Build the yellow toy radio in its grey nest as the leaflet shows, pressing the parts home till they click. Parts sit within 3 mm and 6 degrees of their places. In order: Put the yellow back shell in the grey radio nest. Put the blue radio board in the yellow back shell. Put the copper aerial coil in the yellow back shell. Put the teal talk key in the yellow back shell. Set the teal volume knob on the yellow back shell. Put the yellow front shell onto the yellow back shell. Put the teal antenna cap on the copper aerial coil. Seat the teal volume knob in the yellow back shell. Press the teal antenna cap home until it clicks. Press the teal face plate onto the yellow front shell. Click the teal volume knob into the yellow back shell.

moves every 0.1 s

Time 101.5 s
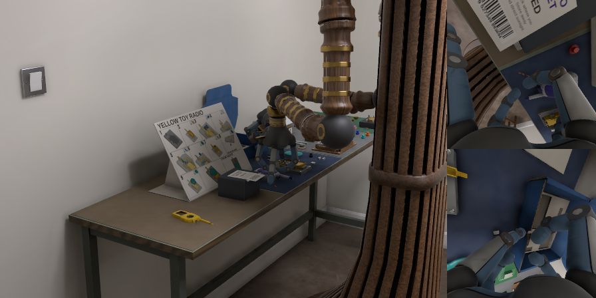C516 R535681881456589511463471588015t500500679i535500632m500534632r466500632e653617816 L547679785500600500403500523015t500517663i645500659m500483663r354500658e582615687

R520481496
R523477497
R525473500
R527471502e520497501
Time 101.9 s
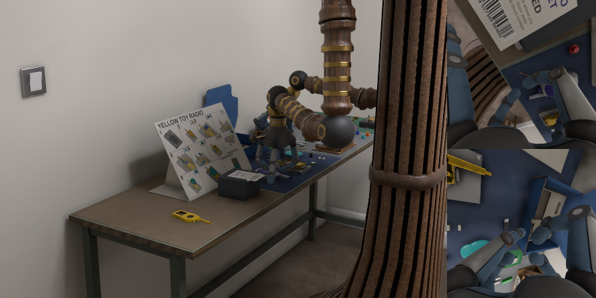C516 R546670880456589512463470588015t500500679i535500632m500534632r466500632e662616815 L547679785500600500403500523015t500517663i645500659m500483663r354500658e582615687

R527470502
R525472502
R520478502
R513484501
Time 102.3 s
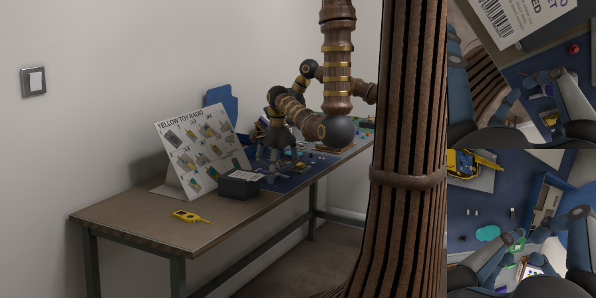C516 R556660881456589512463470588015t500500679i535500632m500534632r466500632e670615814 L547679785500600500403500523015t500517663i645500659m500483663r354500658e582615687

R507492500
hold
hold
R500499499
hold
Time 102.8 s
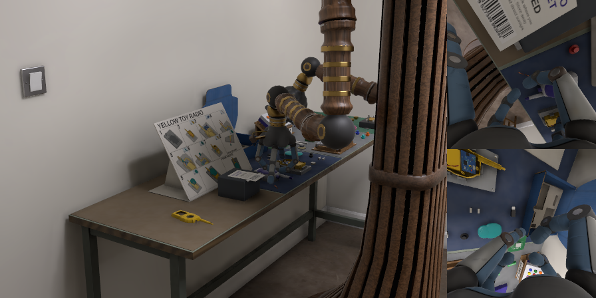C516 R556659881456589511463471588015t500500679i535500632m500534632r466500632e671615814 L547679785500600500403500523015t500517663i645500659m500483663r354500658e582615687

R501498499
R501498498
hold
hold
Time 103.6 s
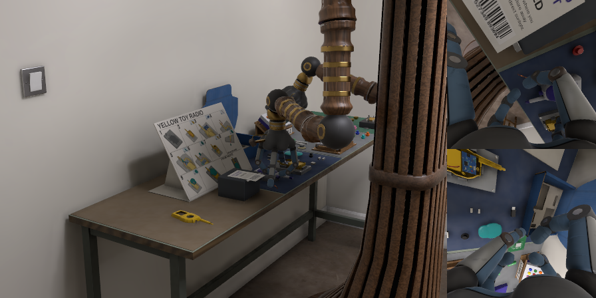C516 R557658881456589511463471588015t500500679i535500632m500534632r466500632e671615814 L547684785500600499403500523015t500517663i645500659m500483663r354500658e582615688

L501527500
L501524500
L500518499
L500513499
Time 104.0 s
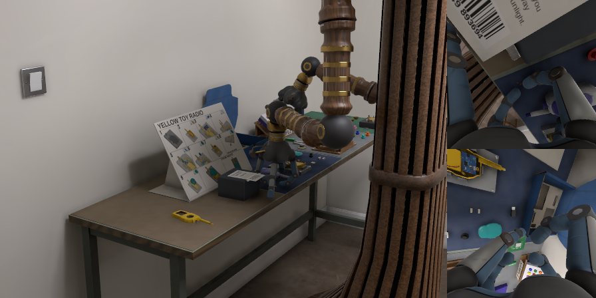C516 R557658881456589511463471588015t500500679i535500632m500534632r466500632e671615814 L547694785500600499403501523015t500517663i645500659m500483663r354500658e582615688

L500508499
L501503499
L501501499
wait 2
Lt500496501m500504501
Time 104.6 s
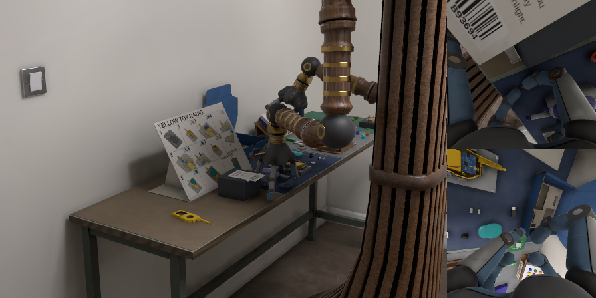C516 R557658881456589511463471588015t500500679i535500632m500534632r466500632e671615814 L547695785500600499403500523014t500517662i645500659m500483662r354500658e582615688

hold
L501501499500499500500t500496500m500505500
Lt500495500m500505500
L500501499500500500500m500505500
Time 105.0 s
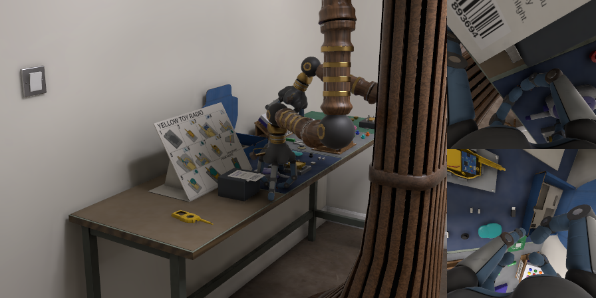C516 R557658881456589511463471588015t500500679i535500632m500534632r466500632e671615814 L547695785500600499402500522002t500510662i645500659m500489662r354500658e582615688

Lt500496501m500504501
Lm500501500
Lt500498499i500499500m500503498r502500501
Lt500498498i497500502m500505497r505500504
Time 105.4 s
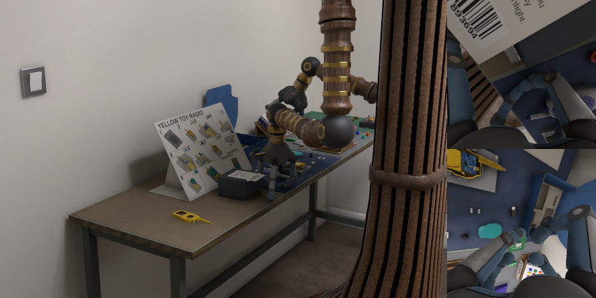C516 R557658881456589511463471588015t500500679i535500632m500534632r466500632e671615814 L547695785500600499402500522000t500508662i644500659m500492662r356500659e582615688

Lt500498498i495500504m500505497r508500506
Lt500497498i495500504m500505497r507500506
Li497500502m500506496r508500506
Lt500496497i497500502r508500506
Li496500503m500507495
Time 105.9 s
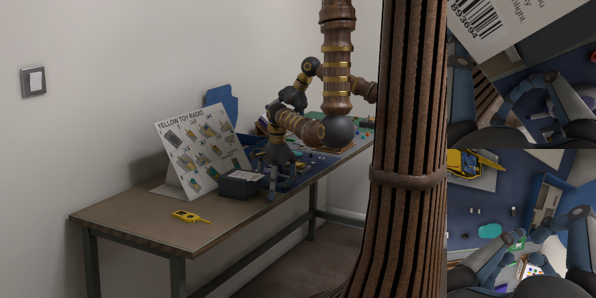C516 R557658881456589511463471588015t500500679i535500632m500534632r466500632e671615814 L547695785500600499402500522000t500508662i636500666m500492662r361500663e582615688

Lt500495496i495500504m500508494r508500506
L501499498
L501496498i494500504
L500492498r508500505
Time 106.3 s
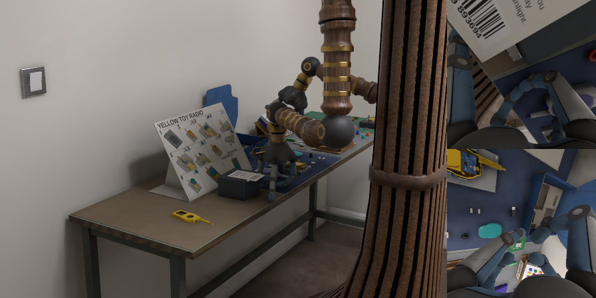C516 R557658881456589511463471588015t500500679i535500632m500534632r466500632e671615814 L547693785500600499402500522000t500508662i632500669m500492662r366500667e582615688

L500488499i496500503r508500505
L501489500i495500503r508500505
L501495499r508500505
Li498500501r509500505
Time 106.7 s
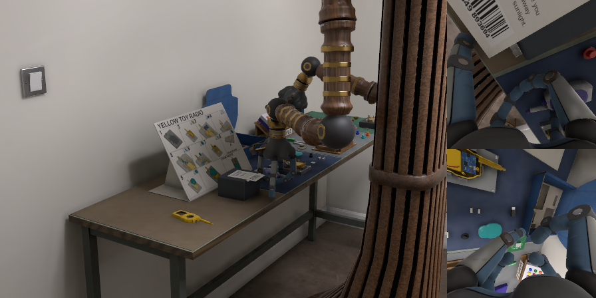C516 R557658881456589511463471588015t500500679i535500632m500534632r466500632e671615814 L547690785500600499402500522000t500508662i626500673m500492662r377500674e582615688

Li497500501
hold
Li496500502r503500501
Li495500503
L501500500
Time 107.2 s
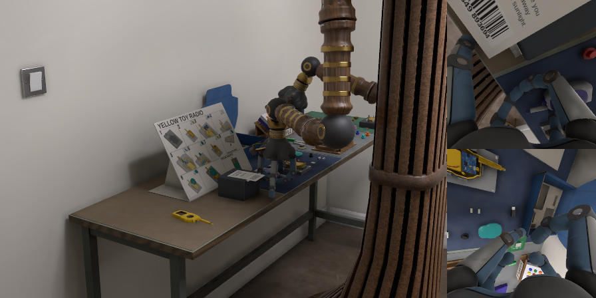C516 R557658881456589511463471588015t500500679i535500632m500534632r466500632e671615814 L547690785500600499402500522000t500508662i622500675m500492662r383500677e582615688

Lr502500500
hold
hold
R508498504503500496500 L500493500
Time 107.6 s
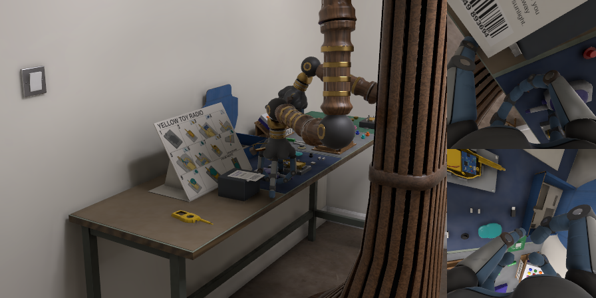C516 R557658881457589512463470588015t500500679i535500632m500534632r466500632e671615814 L547690785500600499402500522000t500508662i619500676m500492662r385500677e582615688

R518498510507500492500 L500486501501499500500
R530497517510501490500 L502483507503496501500
R540496523511501488500 L504484515505492502500
R546495528510499489500e515496503 L505481527509486503500
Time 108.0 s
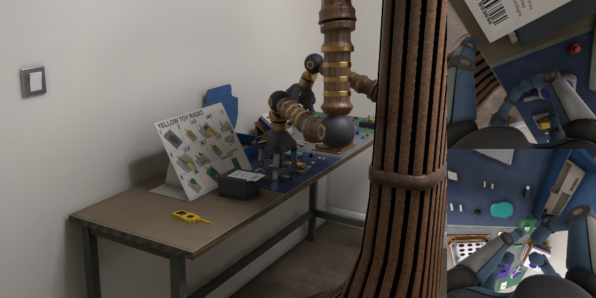C516 R572657890471592525458464583015t500500679i535500632m500534632r466500632e675614814 L548683791498600505401497513000t500508662i619500676m500492662r385500677e582615688

R548496532508498490500e517495503 L506478537513481503500
R549495535507497492500e515495502 L507476544516477501500
R548495536506497493500e512496501 L507476546516475498500
R546494538505497493500e507498502 L506481543509474495500
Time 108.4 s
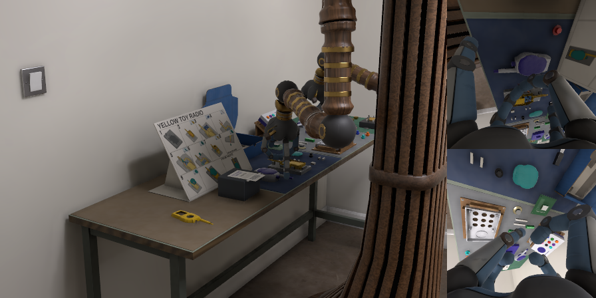C516 R593655906481593532450462578015t500500679i535500632m500534632r466500632e682612815 L550673810493597524403499476000t500508662i619500676m500492662r385500677e584616692

R544493539505497493500e503499504 L504488541502473493500
R543493541504498493500e499500505 L502495543496473491500
R541492542504499494500e495501506 L500499546493472491500
R539491543505499495500e490502507 L499501548490472492500
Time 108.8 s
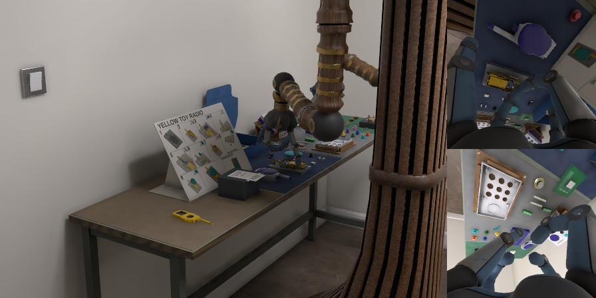C516 R612652925488592537443463574015t500500679i535500632m500534632r466500632e681612817 L551671830496599514422506438000t500508662i619500676m500492662r385500677e579617716

R538490543505499495500e486504509 L499502545488475493500
R535490541505499495500e482505511 L500503535490480495500
R529490538505499496500e478505511 L500506523493486498500
R521492527504500497500e481503508 L500510510497493499500
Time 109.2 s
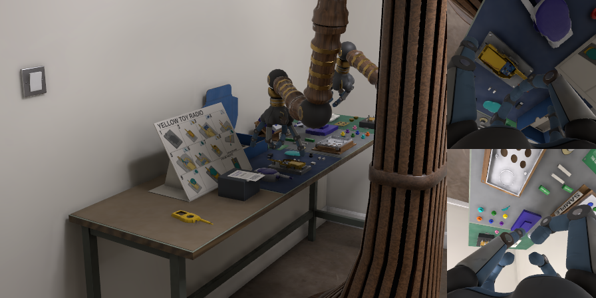C516 R627649943493591541440463571015t500500679i535500632m500534632r466500632e674614821 L551674844500600499442500418000t500508662i619500676m500492662r385500677e574613742

R514494516503500498500 L500511502
R507496507 L500508498
hold
L500500499500500500500
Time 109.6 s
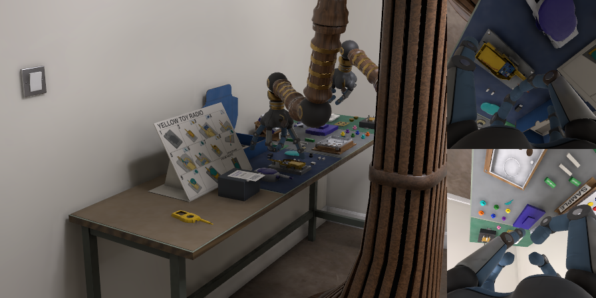C516 R630647946494590543439462570015t500500679i535500632m500534632r466500632e671614823 L551677844501600500443500418000t500508662i619500676m500492662r385500677e574612743

R500499499501501500500
hold
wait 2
R500499498
L501499498
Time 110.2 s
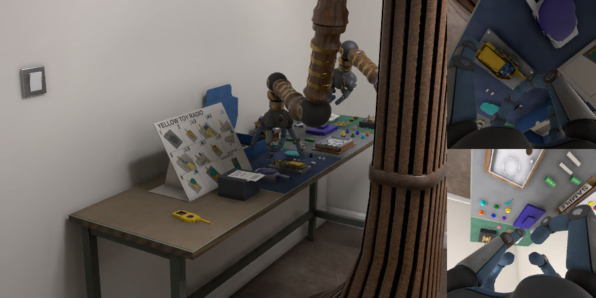C516 R630648946494590544440462570015t500500679i535500632m500534632r466500632e671614823 L551677844501600499443500418000t500508662i619500676m500492662r385500677e574612743

hold
L500499498
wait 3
Lt500492494i501500499m500512491r498500500
Lt500491492m500514488
Li500500499m500515488r499500500
Lt500490492i498500501r501500500
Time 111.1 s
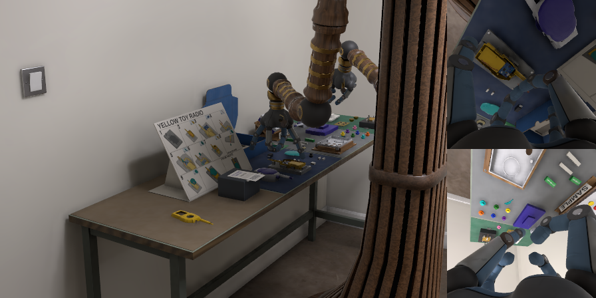C516 R630648946494590544440462570015t500500679i535500632m500534632r466500632e671614823 L551677844501600499443500418000t500508662i619500676m500492662r383500677e574612743

Li497500501
Li497500501
Li503500497r505500502
Li505500497r508500503
Li507500496
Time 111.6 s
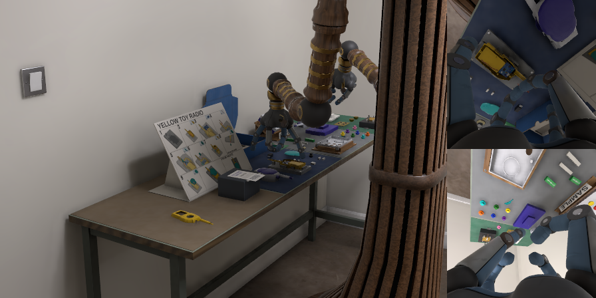C516 R630648946494590544440462570015t500500679i535500632m500534632r466500632e671614823 L551677844501600499443500418000t500508663i620500674m500492663r390500679e574612743

Li508500495r506500502
Li508500496r504500501
Li508500495r504500501
Li507500495r503500501
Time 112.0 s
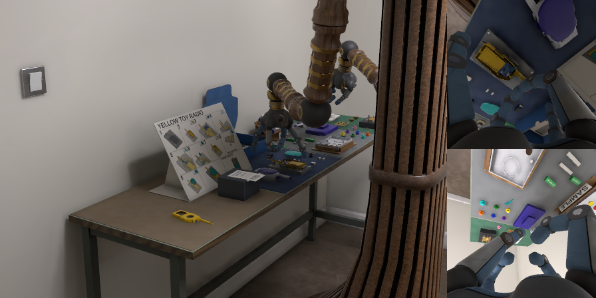C516 R630648946494590544440462570015t500500679i535500632m500534632r466500632e671614823 L551677844501600499443500418000t500508663i629500669m500492663r395500680e574612743

Li505500496r503500500
hold
hold
L500507499
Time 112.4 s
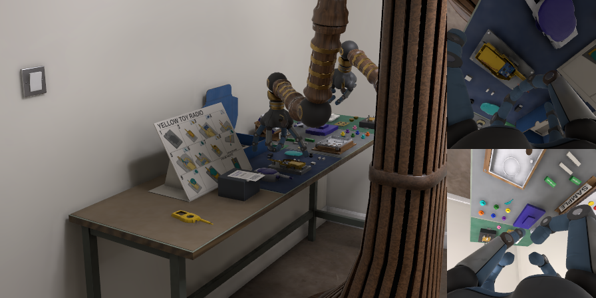C516 R630648946494590544440462570015t500500679i535500632m500534632r466500632e671614823 L551677844501600499443500418000t500508663i633500666m500492663r398500680e574612743

L500514499501500501500
L500517499
L500516499
L500513499
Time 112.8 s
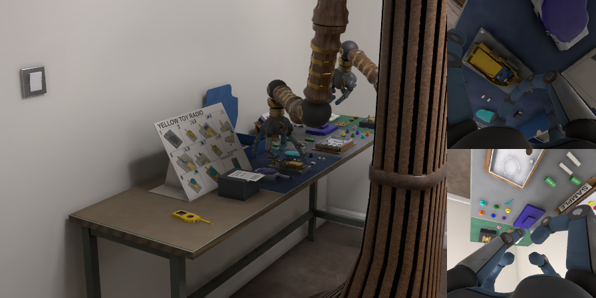C516 R630648946494590544440462570015t500500679i535500632m500534632r466500632e671614823 L551685844500600500443500418000t500508663i633500666m500492663r398500680e574613742

L500508499
L500504498
hold
hold
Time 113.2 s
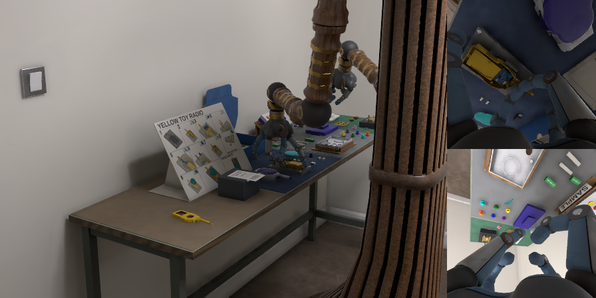C516 R630648946494590544440462570015t500500679i535500632m500534632r466500632e671614823 L551687844500600500443500418000t500508663i633500666m500492663r398500680e574613742

hold
Lt500494495i504500497m500509493r503500500
Lt500499499i501500500m500502499r501500500
Lt500502500i499500501m500499500r499500500
Lt500503500m500497500
Lt500503500m500496500
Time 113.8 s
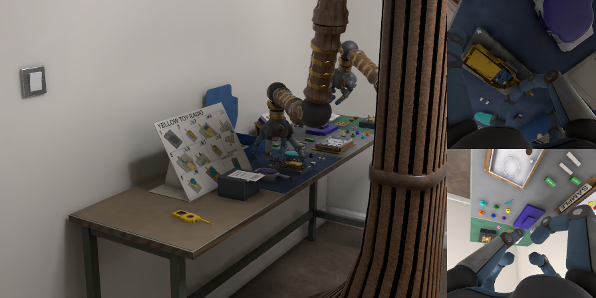C516 R630648946494590544440462570015t500500679i535500632m500534632r466500632e671614823 L551687844500600500443500418000t500510663i633500666m500491662r397500680e574613742

Lt500507500i505500497m500492500r482500494
Lt500507500i509500495m500493500r474500490
Lt500504500i509500494r472500487
Li506500495r481500489
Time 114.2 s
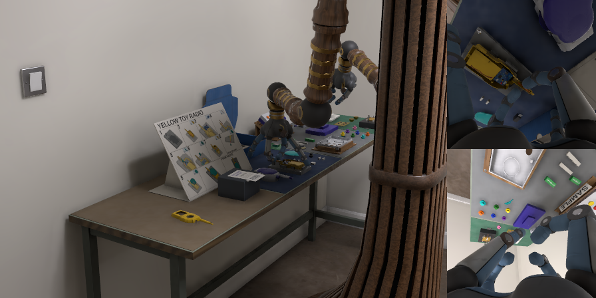C516 R630648946494590544440462570015t500500679i535500632m500534632r466500632e671614823 L551687844500600500443500418013t500516663i642500661m500484662r370500669e574613742

Lr483500488
Li503500498r487500491
Lr492500494
hold
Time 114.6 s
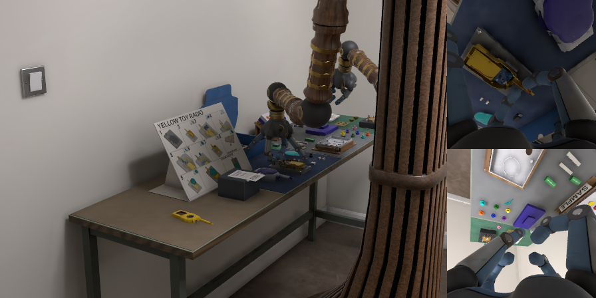C516 R630648946494590544440462570015t500500679i535500632m500534632r466500632e671614823 L551687844500600500443500418014t500516663i646500658m500483662r356500659e574613742

Lr498500498
L500497499r497500498
L500491499r497500497
L500485499
L500482498
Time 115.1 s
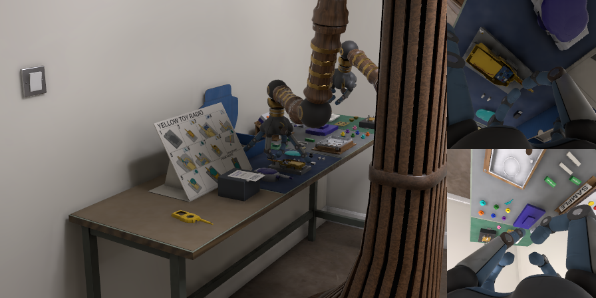C516 R630648946494590544440462570015t500500679i535500632m500534632r466500632e671614823 L551683844500600500443500418014t500516663i646500658m500483662r356500659e574613742

L500481497r498500498
L499481496
L499485497r497500497
hold
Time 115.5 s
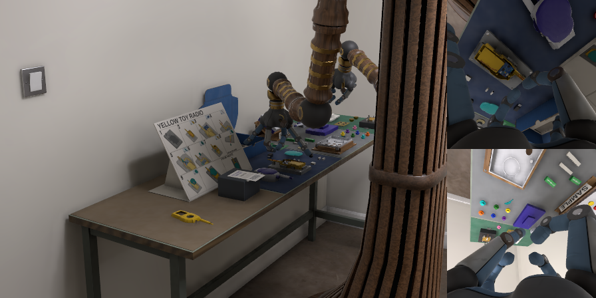C516 R630648946494590544440462570015t500500679i535500632m500534632r466500632e671614823 L550676843500600501443500418014t500516663i646500658m500483662r358500661e574613741

L500498499
Lr497500497
hold
Rt500497501i501500503m500501502r499500503 Lr497500497
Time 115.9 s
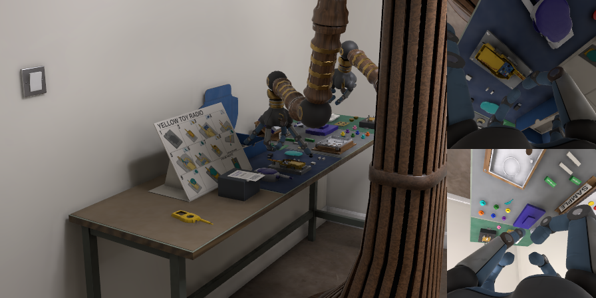C516 R630648946494590544440462570015t500500679i535500632m500534632r466500632e671614823 L550675843500600500443500418014t500516663i646500658m500483662r359500662e574613742

Rt500475509i514500524m500508520r486500524 Lr497500497
Rt500437512i552500543m500533542r448500543 Lr497500497
Rt500413503i591500530m500562542r405500527 Lr494500494
Rt500420490i588500503m500560524r409500501
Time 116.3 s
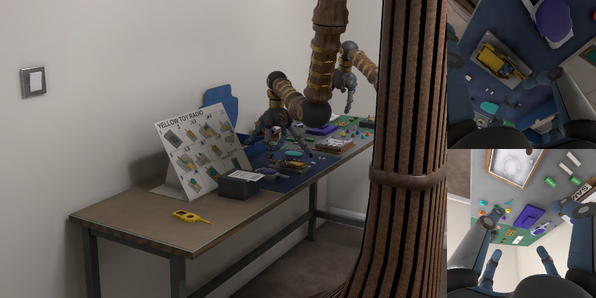C516 R630648946494590544440462570138t500423689i606500677m500581679r393500676e671614823 L550675843500600500443500418014t500516663i646500658m500483662r361500663e574613742

Ri557500484r446500486
Ri525500485m500519498r481500489
Ri510500492r491500493
Rm500505499
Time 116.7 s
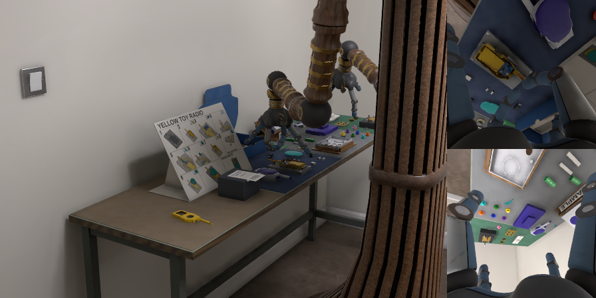C516 R630648946494590544440462570196t500391679i644500659m500609679r356500659e671614823 L550675843500600500443500418014t500516663i646500658m500483662r360500663e574613742

Rt500506501m500496500
Rt500523506m500479506
Rt500533508m500479506
Rt500534505m500479504
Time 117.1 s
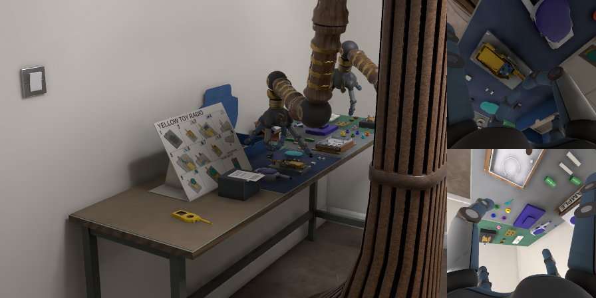C516 R630648946494590544440462570153t500418686i643500660m500591684r354500658e671614823 L550675843500600500443500418014t500516663i646500658m500483662r360500663e574613742

Rt500534502m500478503
Rt500534498m500478501
Rt500531495m500478500
Rt500523494m500479499
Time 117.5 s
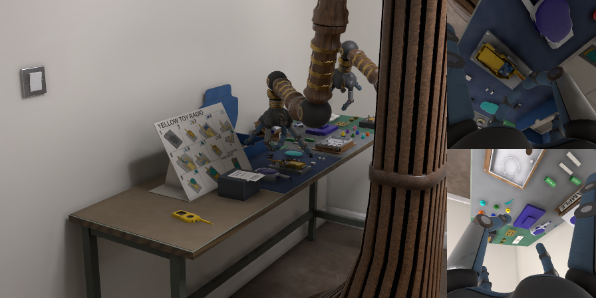C516 R630648946494590544440462570084t500461683i643500660m500564685r354500658e671614823 L550675843500600500443500418014t500516663i646500658m500483662r360500663e574613742

Rt500514494m500479497
Rm500479496
Rm500480496
Rm500483496
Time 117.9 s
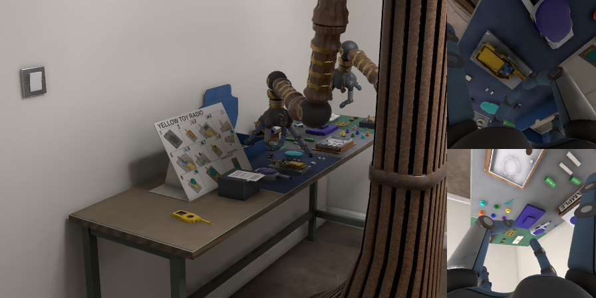C516 R630648946494590544440462570049t500471678i643500660m500539681r354500658e671614823 L550675843500600500443500418014t500516663i646500658m500483662r360500663e574613742

Rm500488497
Lt500501501m500500501r495500496
Lt500512509i495500504m500489509r500500499
Lt500536518i484500512m500462519r511500508
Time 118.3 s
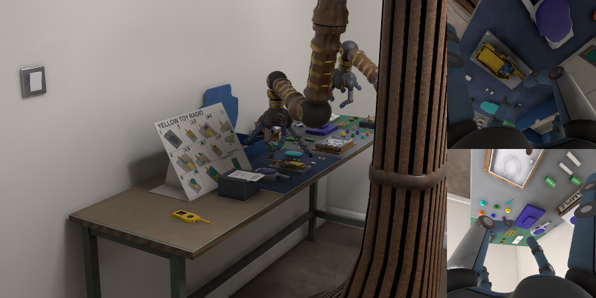C516 R630648946494590544440462570040t500471678i643500660m500530679r354500658e671614823 L550675843500600500443500418028t500524669i643500661m500477669r361500664e574613742

Lt500564518i473500517m500435518r524500514
Lt500573507i471500516m500423506r525500512
Lt500555498i479500510m500443497r518500507
Lt500529495
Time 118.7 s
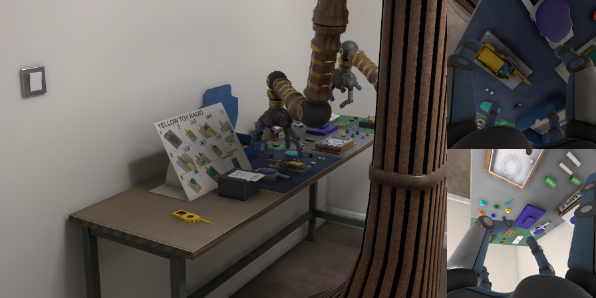C516 R630648946494590544440462570040t500471678i643500660m500530679r354500658e671614823 L550675843500600500443500418189t500605681i612500678m500396681r389500678e574613742

Lt500510497
hold
R501499499t500488498m500513496 L500498499500499500500t500494500i497500500m500502500r503500500
R503503503497501500500t500491491m500507489 L501491499499494499500t500487500i491500500m500509500r509500500
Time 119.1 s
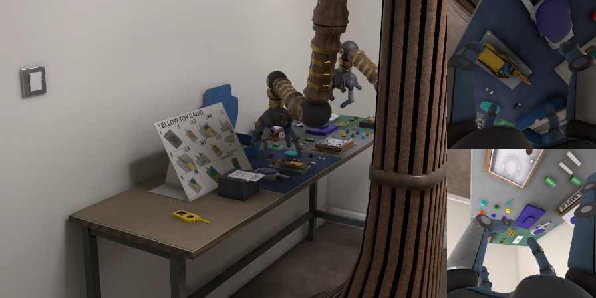C516 R630648947494590543440462570051t500464677i643500660m500535676r354500658e671614823 L550675843500600500444500417193t500605679i608500679m500393679r392500679e574613742

R505509507495501500500t500498486m500502485 L502483500499488498500i489500500m500512500r512500500
R505513506494501499500t500505488m500495489e486501514 L501481501499487498500t500492500i489500500m500511500r512500500
R506512505494502499500t500509494m500491495 L500483501498489498500t500495500i489500500m500511500r511500500
R506510506494502500500t500507498m500490499 L501484501498489498500t500496500i489500500m500511500r511500500
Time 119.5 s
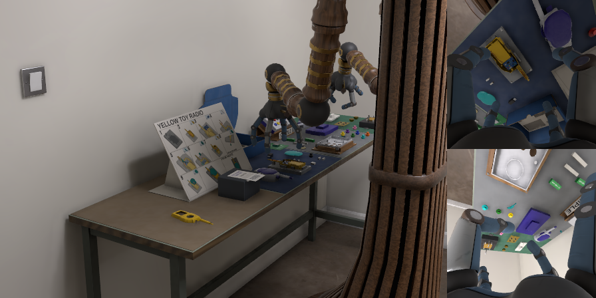C516 R632653950495594534441470575040t500470664i643500660m500529663r354500658e665615828 L551667844503600498460499408166t500594679i593500679m500408679r408500679e573612745

R506509507495502500500m500488499 L502484501498489498500t500495500i489500500m500511500r511500500
R505509506495502500500t500503499m500494499e524490525 L502484500498490498500t500494500i489500500m500511500r512500500
R505512507494502500500t500504500m500495500e527487529 L500482500498491498500t500493500i489500500m500511500r512500500
R508519510490503499500t500506500e531479542 L499476503499492499500t500492500i489500500m500511500r512500500
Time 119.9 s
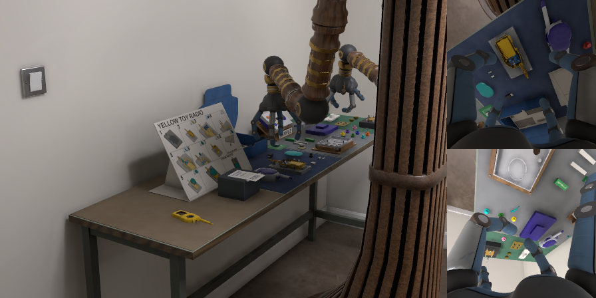C516 R635659953497597525444478580025t500475663i643500660m500520663r354500658e675610839 L551660845506600496475498403144t500586679i579500679m500422679r422500679e572611748

R509526513486505499500t500505500m500498500e531472553 L498470506499493499500t500492500i489500500m500511500r512500500
R509525513486505499500t500501499e524470553 L497470507500495499500t500491500i489500500m500512500r512500500
R507517508490503500500t500503497i501500499m500493496r502500501e515478537 L494475505502499501500t500491500i488500500m500512500r512500500e486496508
R504510503494501500500t500501500i503500497m500499500r500499500e507487522 L491482500503503502500t500491500i488500500m500512500r512500500e481498499
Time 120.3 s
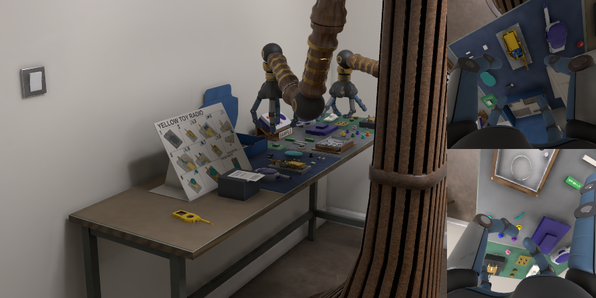C516 R638670958500600507449494586017t500480661i643500661m500516661r356500659e686599859 L549648848505600498479499402119t500574679i565500679m500436679r437500679e570609752

R502508500496500500500t500504499i501500499m500495497r502500501e501492514 L489484498504504502500t500491500i488500500m500512500r512500500e484499497
R502508500497500500500t500506497i498500502m500492495r508500506 L491484499504505502500t500489500i488500500m500513500r512500500e489499499
R503509502496501500500t500501501i505500496m500503501r499500499 L491484500504505502500t500488500i487500500m500513500r512500500e493499500
R503509502497501500500i505500496 L491484501504503502500t500488500i487500500m500513500r512500500e491499499
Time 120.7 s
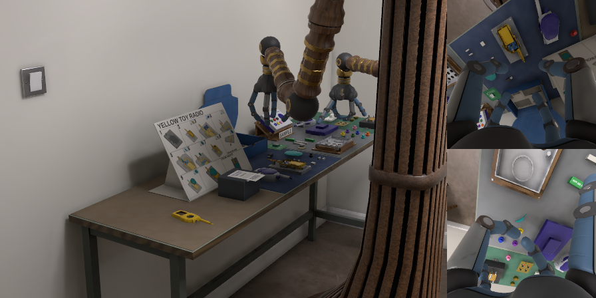C516 R639674959500600500449500586011t500483661i643500661m500514660r358500660e686597864 L545641848503600504473504404090t500560679i550500679m500451679r451500679e565609751

R502506501 L490485500504499501500t500487500i487500500m500513500r513500500e484498497
R500504499m500503502 L489486497504496501500t500487500i493500500m500506500r506500500e479498495
R499502498 L489486495503496500500t500486499i494500499m500506499r506500499e480497495
R500503498 L489486495503496500500i498500499m500502499r501500499e482497496
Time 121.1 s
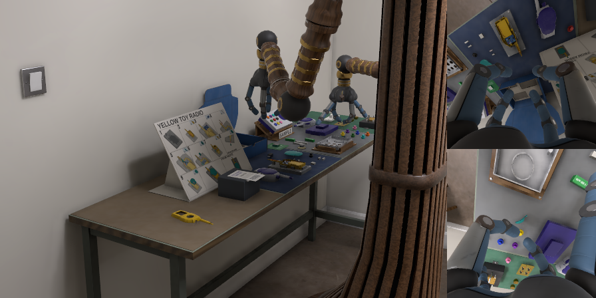C516 R639676959500600500449500586017t500482663i646500658m500519663r354500658e685596865 L540635848501600509477509403063t500543679i540500679m500461679r461500679e557608748

R501503498 L489486496503496501500t500493497i486500495m500514495r514500495e483497497
R501504498 L490486496503496501500t500499500i499500500m500501500r501500500e484497497
R501502499 L487485496503495500500t500498500i498500500m500502500r502500500e478495497
R500500499 L482484496502494500500t500486495i484500493m500516493r515500493e471492497
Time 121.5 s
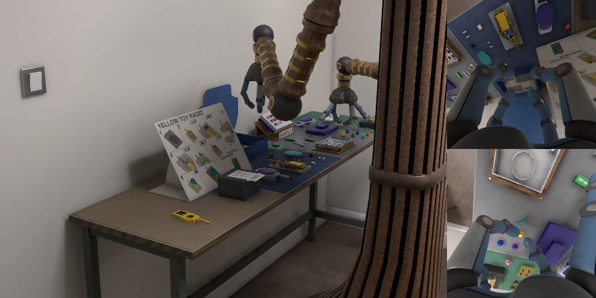C516 R639678959500600500449500586017t500482663i646500658m500519663r354500658e685597865 L534629847499599514484513402053t500539678i535500678m500466677r466500677e550607746

L479485495501493500500t500499500i502500501m500497501r497500501e468490497
L479485494501493500500t500498500i497500500m500502500r503500500e470489497
L478484494501493499500t500505504i511500505m500488505r489500505e470488497
L466481493500492498500t500502502i506500502m500493502e455479497
